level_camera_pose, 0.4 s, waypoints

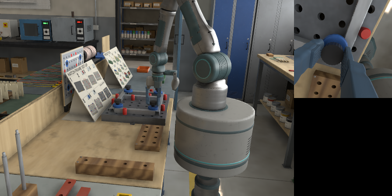R 66 500 1460, 0 100 0, 100 0 -9, 38. Base. Camera 598, 1 31 95, 100 -2 0
R517625615500600500600500491038 B500500500

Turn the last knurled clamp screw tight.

R514625611500600500548500412028
